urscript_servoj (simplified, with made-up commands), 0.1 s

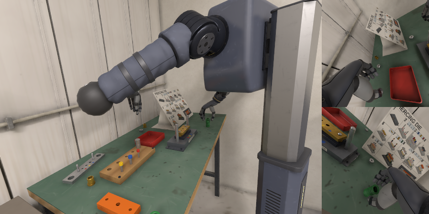R joints 36 76 -83 125 14 -36 59, 372 -261 878, 0 0 -100, 91 41 0, 40, tips 15 20 124, 21 74 125, 4 75 125, -12 77 122, -27 78 109. L joints 37 54 -42 115 61 -65 6, 499 199 1014, 0 0 -100, -77 64 0, 35, tips 15 -22 125, 21 -72 125, 4 -72 126, -13 -72 121, -28 -75 109. Torso joints 807. Base. Camera -240 598 1206, 78 -59 -21, -62 -78 -8
right: servoj([0.6216, 1.3227, -1.4426, 2.1881, 0.2506, -0.6283, 1.0259])
right: rq_move(149)
right: set_thumb([0.015, 0.020, 0.124])
right: set_index([0.021, 0.074, 0.125])
right: set_middle([0.004, 0.075, 0.125])
right: set_ring([-0.012, 0.077, 0.122])
right: set_little([-0.027, 0.078, 0.109])
left: servoj([0.6447, 0.9463, -0.7391, 2.0123, 1.0615, -1.1380, 0.1129])
left: rq_move(161)
left: set_thumb([0.015, -0.022, 0.125])
left: set_index([0.021, -0.072, 0.125])
left: set_middle([0.004, -0.072, 0.126])
left: set_ring([-0.013, -0.072, 0.121])
left: set_little([-0.028, -0.075, 0.109])
set_torso([0.807])
set_base([0.000, 0.000, 0.0000])

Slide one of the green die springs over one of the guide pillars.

right: rq_move(157)
right: set_thumb([0.015, 0.023, 0.124])
right: set_index([0.021, 0.071, 0.125])
right: set_middle([0.004, 0.072, 0.125])
right: set_ring([-0.012, 0.072, 0.122])
right: set_little([-0.027, 0.073, 0.109])
